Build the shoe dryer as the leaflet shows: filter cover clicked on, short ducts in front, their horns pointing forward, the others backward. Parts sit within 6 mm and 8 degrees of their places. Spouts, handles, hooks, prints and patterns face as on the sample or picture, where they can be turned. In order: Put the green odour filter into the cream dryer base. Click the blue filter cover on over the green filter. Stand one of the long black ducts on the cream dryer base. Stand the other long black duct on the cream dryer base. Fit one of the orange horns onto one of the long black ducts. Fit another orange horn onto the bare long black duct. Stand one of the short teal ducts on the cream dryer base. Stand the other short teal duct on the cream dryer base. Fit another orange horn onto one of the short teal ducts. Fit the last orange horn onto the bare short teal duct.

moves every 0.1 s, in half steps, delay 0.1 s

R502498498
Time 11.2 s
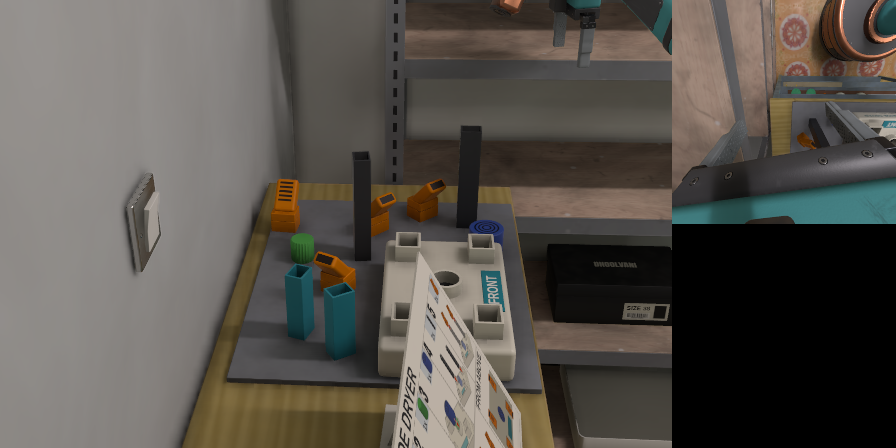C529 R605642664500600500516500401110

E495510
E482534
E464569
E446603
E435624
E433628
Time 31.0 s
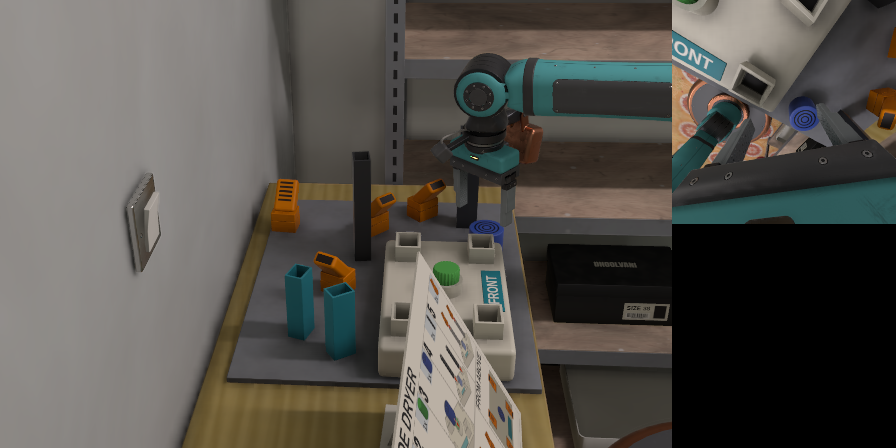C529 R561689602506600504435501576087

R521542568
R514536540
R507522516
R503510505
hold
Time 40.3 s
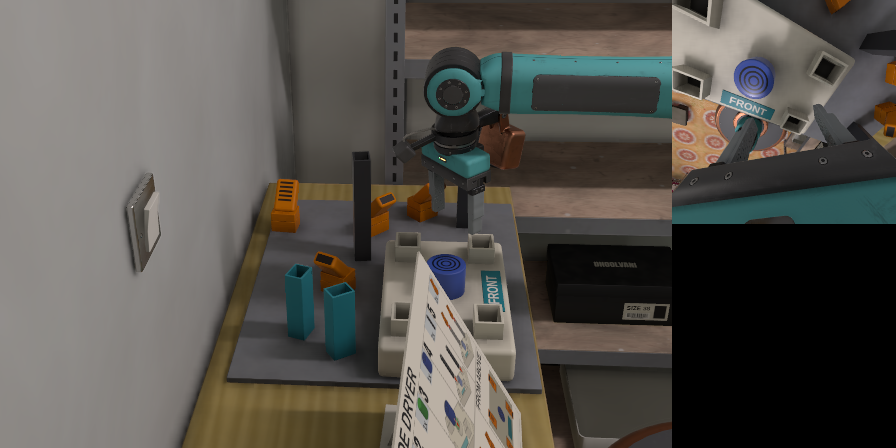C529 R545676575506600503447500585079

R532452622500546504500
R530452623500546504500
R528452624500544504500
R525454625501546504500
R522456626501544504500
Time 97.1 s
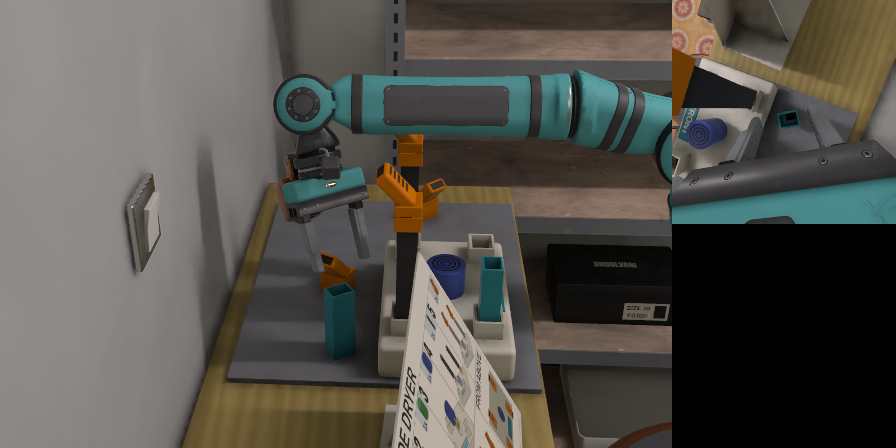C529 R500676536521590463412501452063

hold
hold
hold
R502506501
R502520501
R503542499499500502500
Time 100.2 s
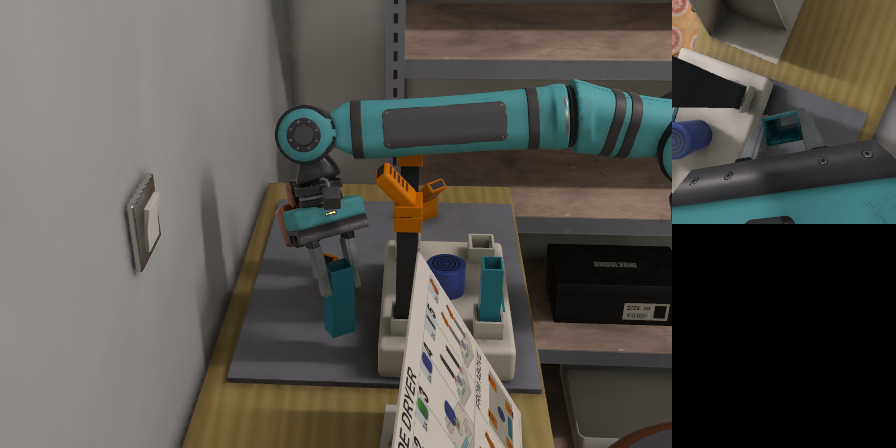C529 R499680536520591463412500453037

R503362524500504500500
R509364530500516500500
R515368533500528500500
R522376536500546500500
R531384538500558500500
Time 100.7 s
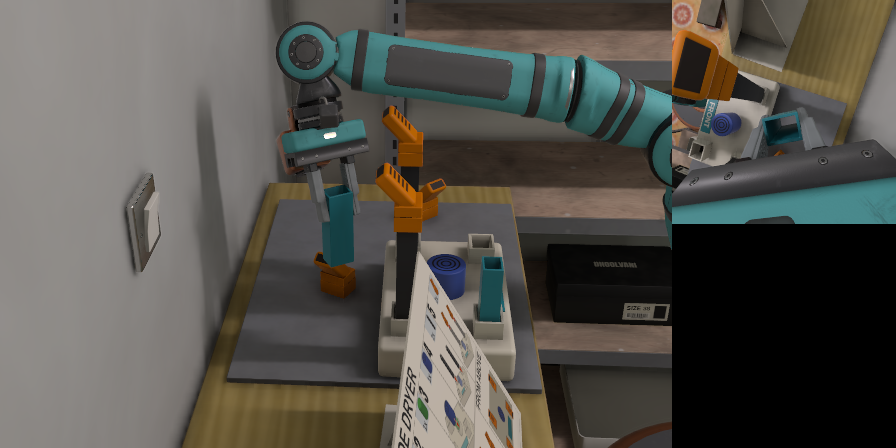C529 R499655542517591462409500459037

R541398540500568500500
R552410545498572499500
R565424549500574500500
R575440552500574500500
R585460553500574500500
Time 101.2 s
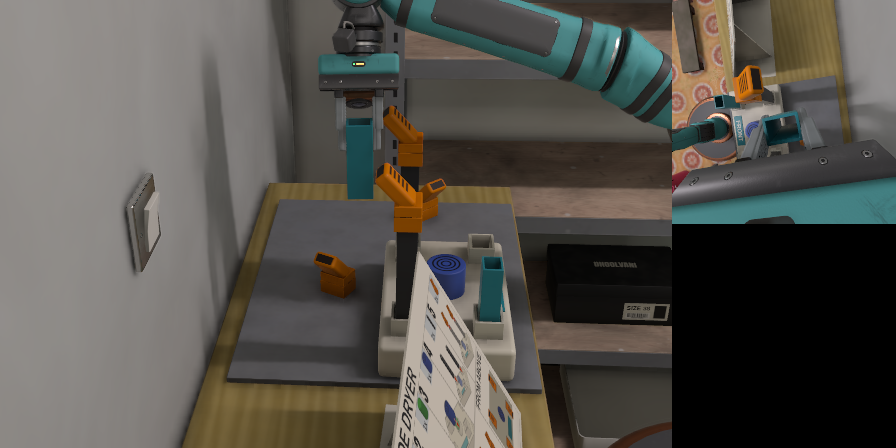C529 R508634551497590458400500506037

R590476553500574500500
R595492554502574499500
R596502554503574501500
R596516555503574501500
R594526554501574502500
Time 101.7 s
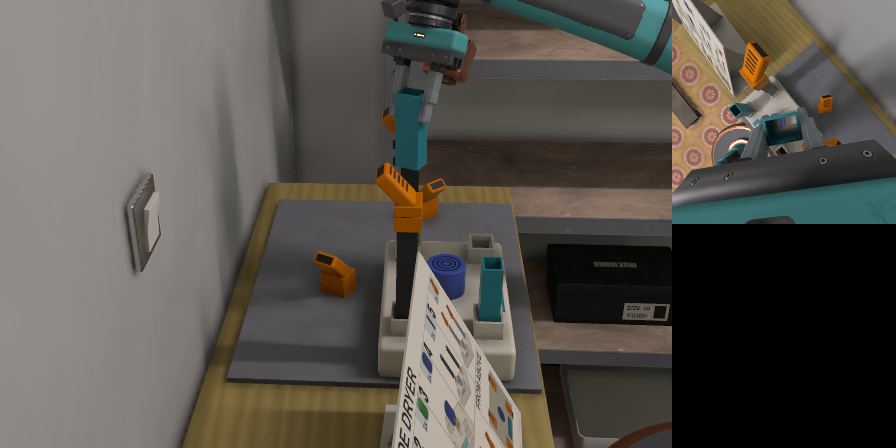C529 R528629563474590467421500562037

R591538556502574499500
R586548554501574499500
R579562555501574498500
R569572552501572498500
R560588548500570500500
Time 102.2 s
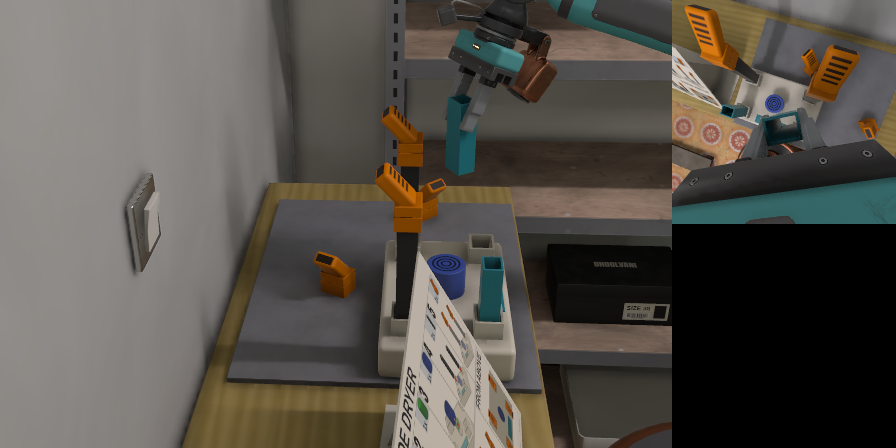C529 R545638574461591483460500592037

R547600542500564500500
R534610532500552500500
R522610522502538498500
R512596512502524498500
R506578506
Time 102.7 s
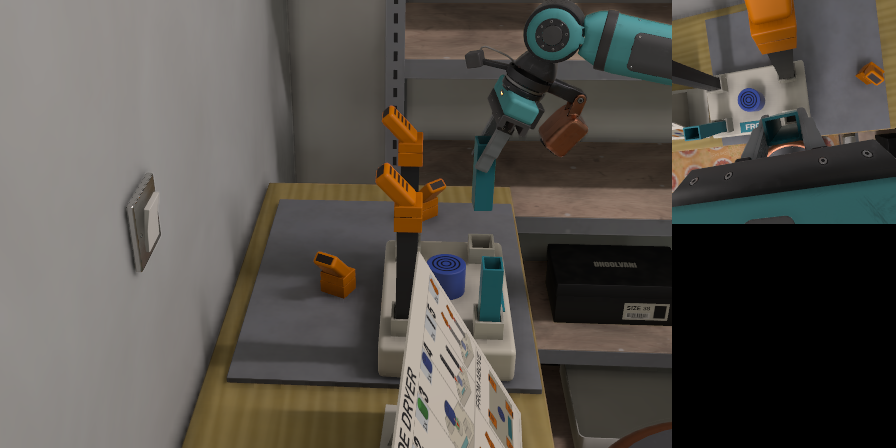C529 R554661583458591502505500600037

R504552502
R504534500
R504516500
hold
hold
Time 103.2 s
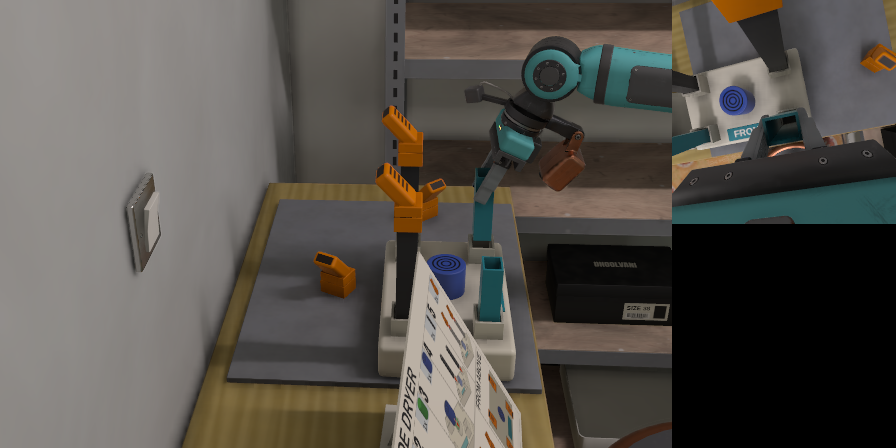C529 R554671583458591504508500600037

hold
R502502502
R502506502
R504510502
R504510502
R504512500
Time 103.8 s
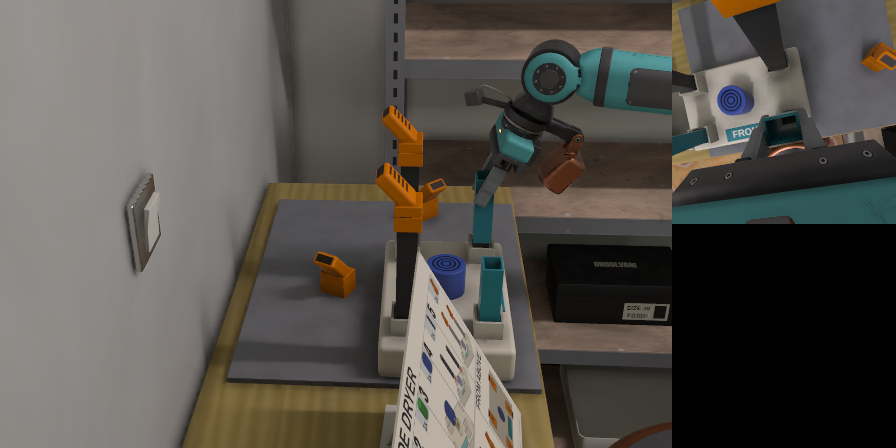C529 R554673583458591504508500600037

R502514500
R502518500
R502522500
R502528500
R502538500
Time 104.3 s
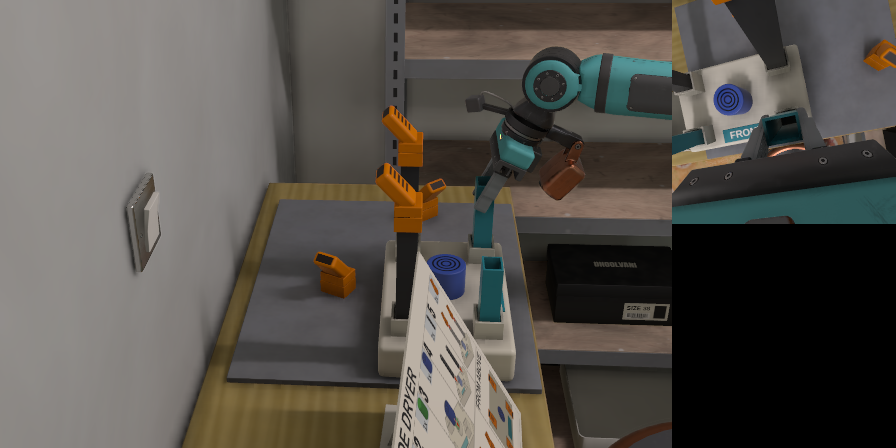C529 R555675583457590504508500600037

R500544500
R500552500
R498558500
R498562502
R498554502
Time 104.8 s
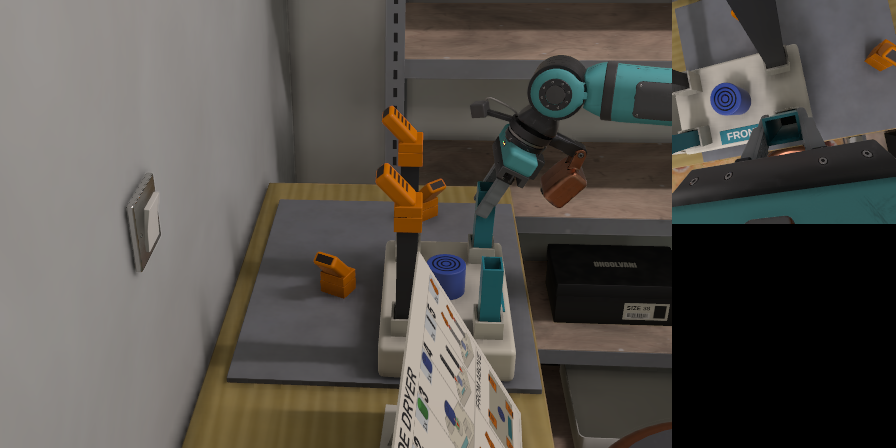C529 R555678583455589504508499600037

hold
R498538500
hold
hold
R498540500
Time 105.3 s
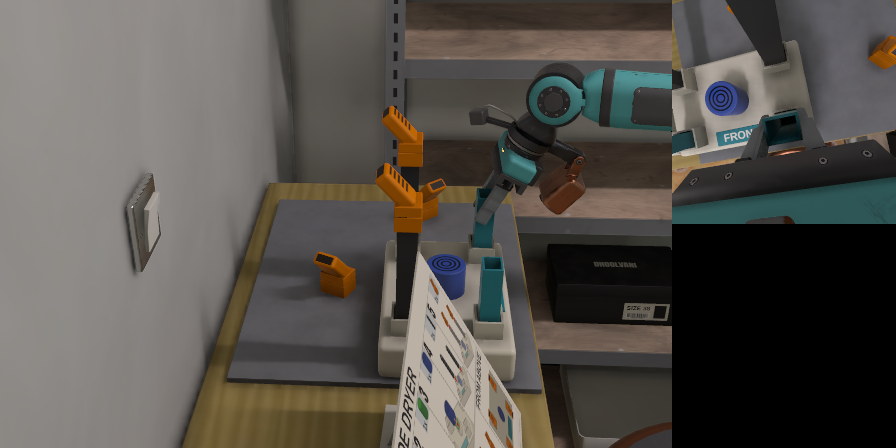C529 R555680583455589504508499600037

R498544502
R498548502
R498548502
hold
hold
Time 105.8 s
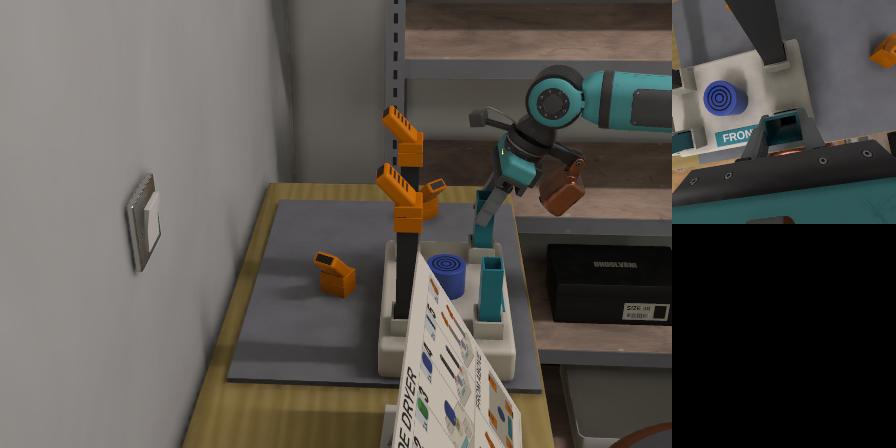C529 R555681583455589504508500600037

R498548500500500494500
hold
hold
R498548500500500494531
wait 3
R504488502
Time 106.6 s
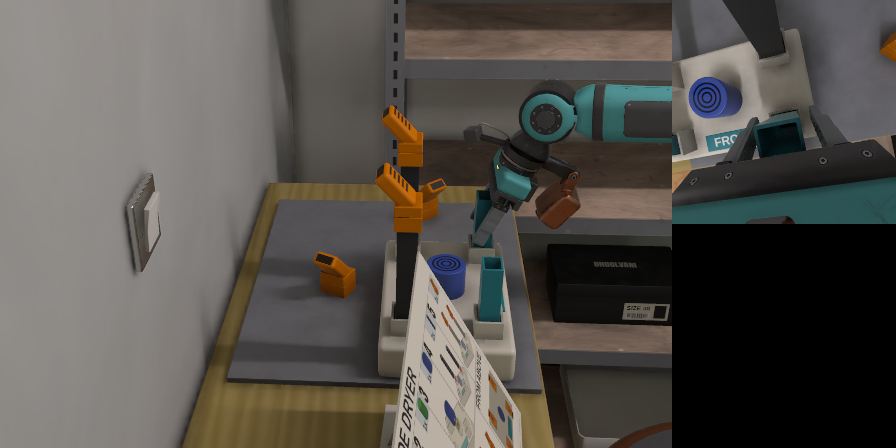C529 R554688583458590503508500600068

R504458502500500502500
R506426502500500506500
R506406500
R504408502500498504500
R497420512500492500500
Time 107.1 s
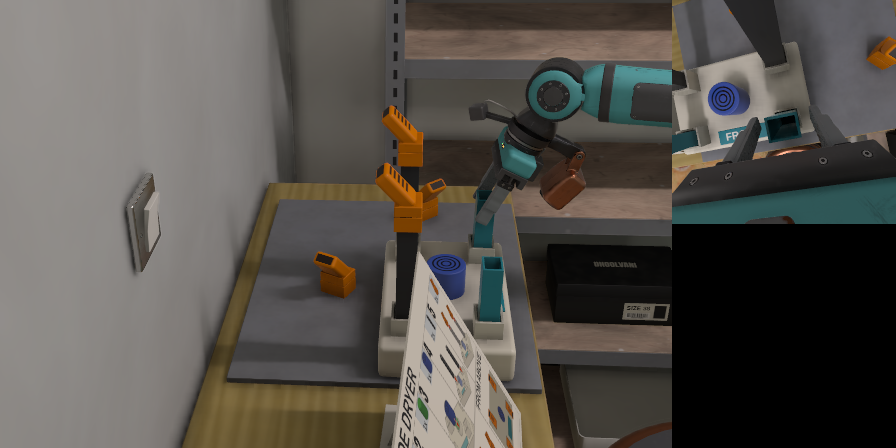C529 R555677583456589504508500600068

R492432527500482496500
R487446545499462490500
R486458559501444484500
R485474564502428480500
R489488565506422479500
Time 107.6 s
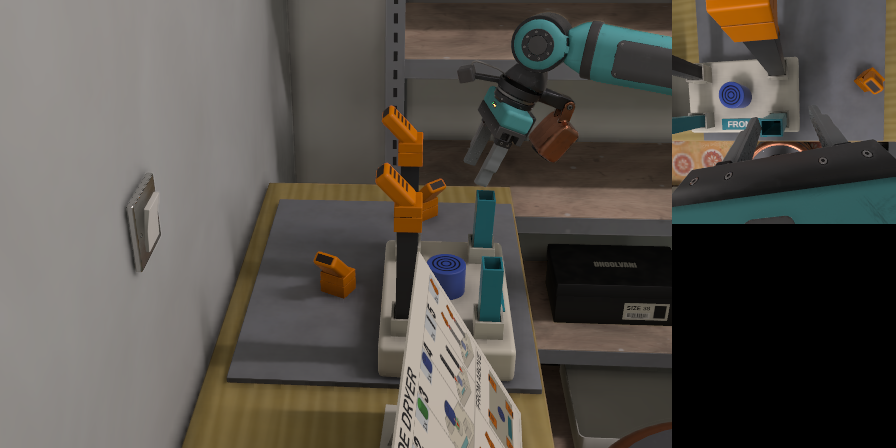C529 R553664591462592494484500599068

R490502563509420479500
R493510563511418481500
R494518562513418482500
R494522561515418484500
R494526563517418486500
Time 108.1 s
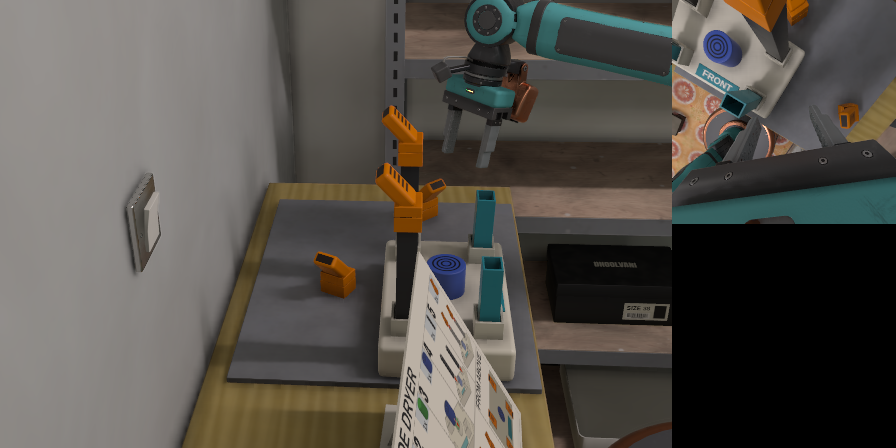C529 R550666606485598484427500568068

R492528562519418488500
R492530563522418489500
R490532560523420492500
R488532561524420495500
R488530561522418498500
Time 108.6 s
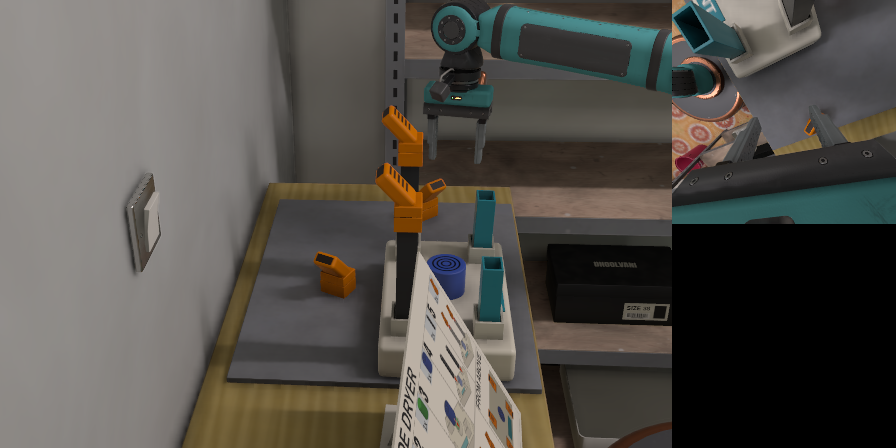C529 R548673619499600494401500515068

R485530563522418501500
R484530563524418503500
R478530564523420508500
R475532566523422509500
R475534567516436508500
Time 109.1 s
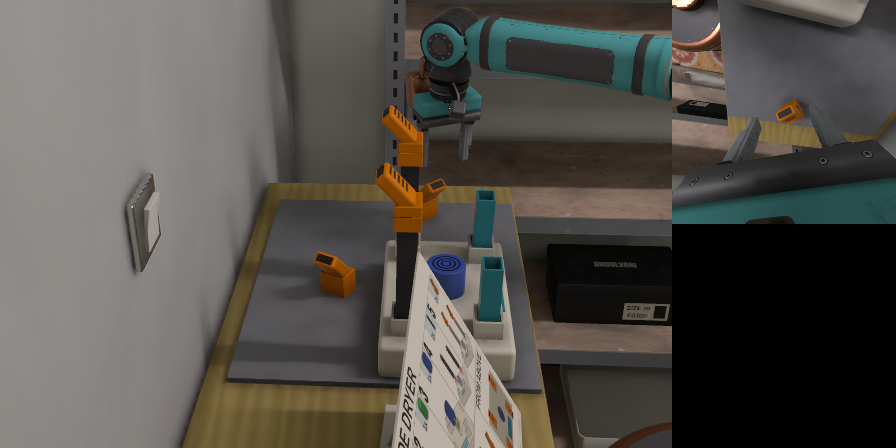C529 R544679632497600508408500462068

R476534564512454508500
R481530547506474506500
R490522528
R497512510
hold
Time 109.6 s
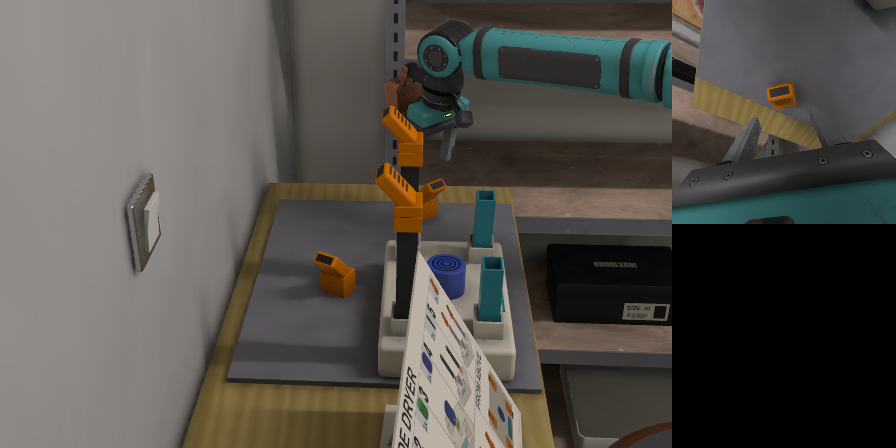C529 R540686643490599513421500438068

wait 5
R502496497
hold
hold
R502508497
R502520497
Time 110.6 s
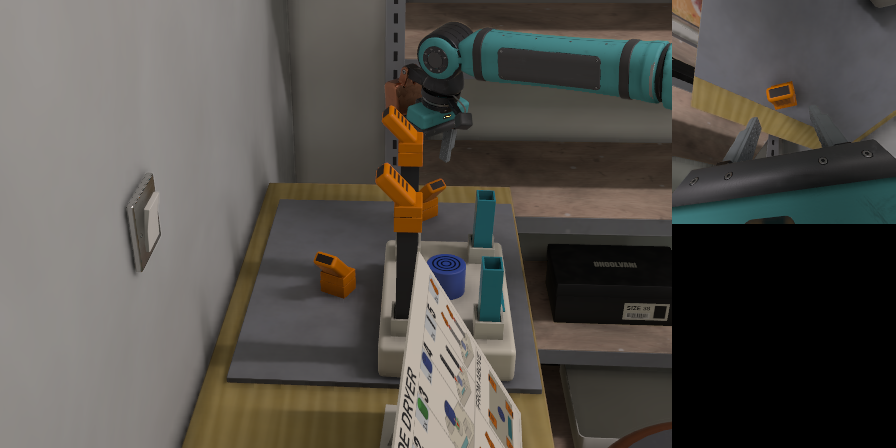C529 R540686643490599513421500439068

R502544497502498501500
R502560497
R504566498
R504560498
R503546500
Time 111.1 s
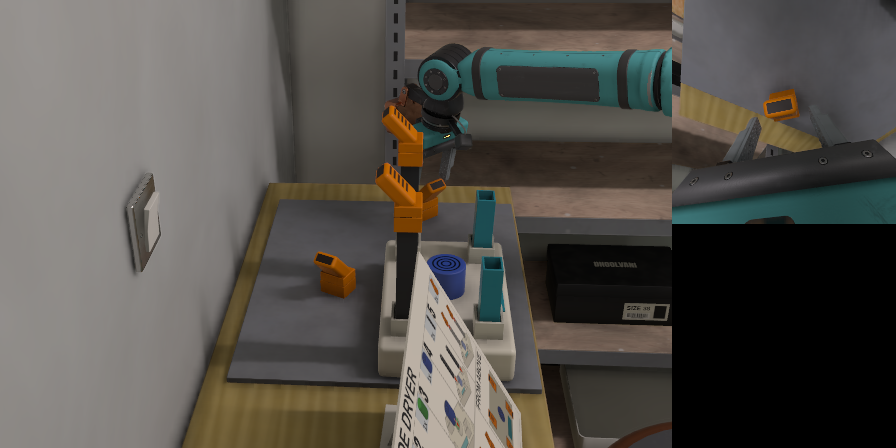C529 R540697642489598514422500438068

R501532498
R501518498
hold
hold
hold
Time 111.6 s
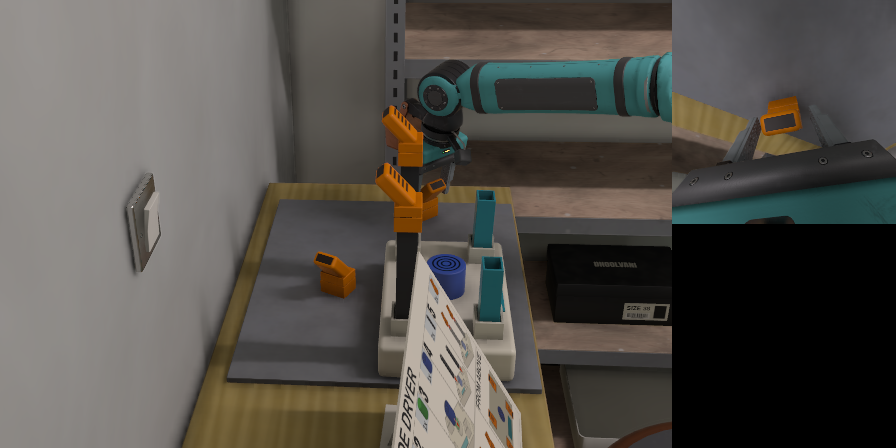C529 R540703643489598514422500438068

R502496497500500500468
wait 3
R503498500
R503498500500500500493
R503498500500500500504
hold
hold
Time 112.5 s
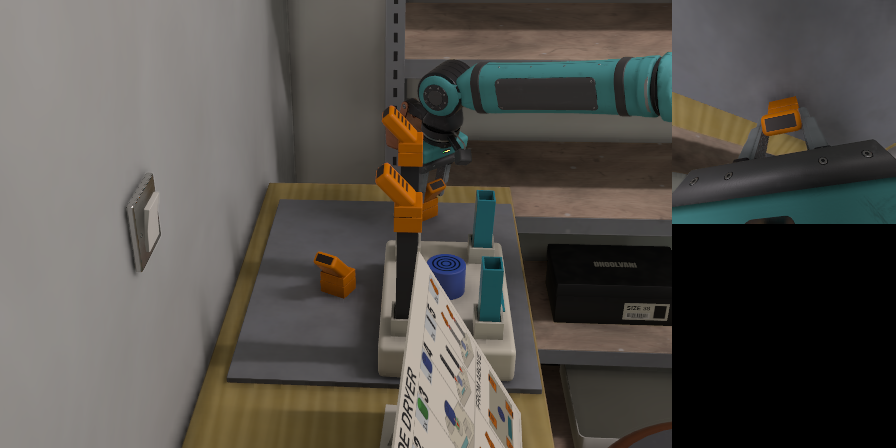C529 R540703642489598513422500438041

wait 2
R501486498
R502470497
R506446487502498501500
R511426473502494501500
R521412448500484500500
R529408426500472500500
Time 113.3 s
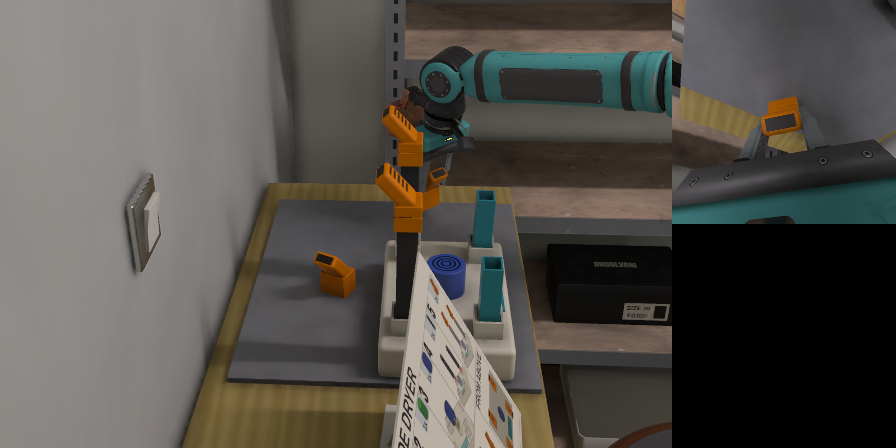C529 R540695640489598514423500436041

R537408410500462500500
R542410405500456500500
R546410406499452499500
R548410408499452498500
R548408409497452500500
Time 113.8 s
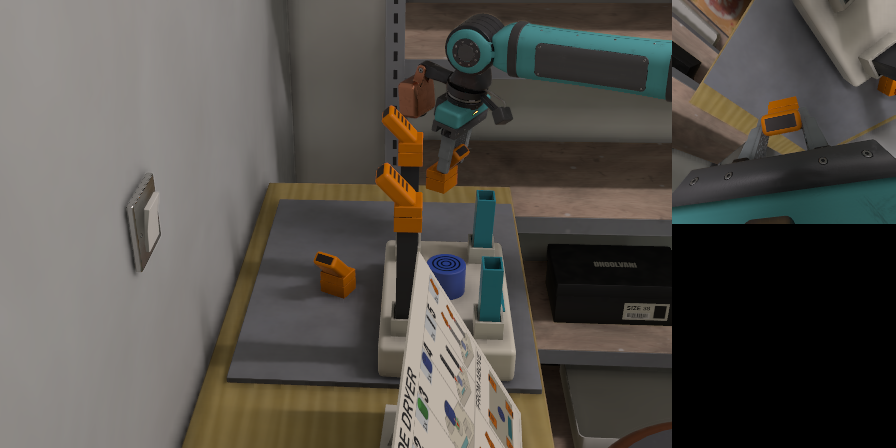C529 R548676622486598511444501417041

R547410408497452499500
R544414403497452499500
R539422395500452500500
R535432388500456500500
R528446384498462501500
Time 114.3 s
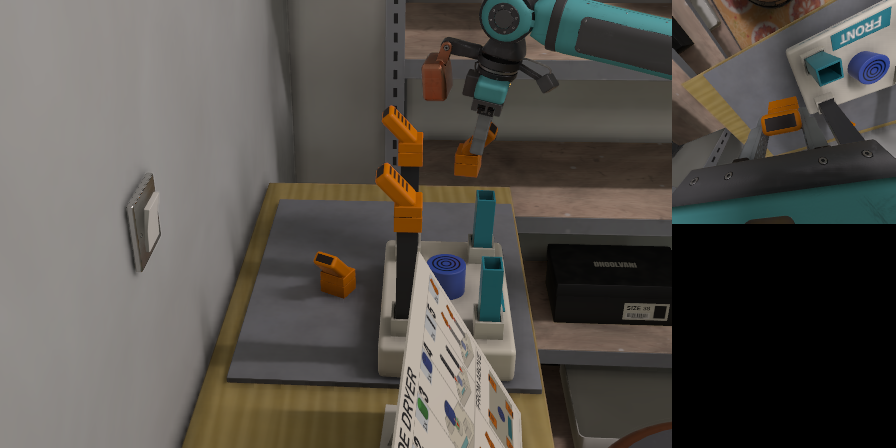C529 R558657599483598505480501402041

R522466398498474500500
R514484417498484500500
R508502447
R504516472
R501524490
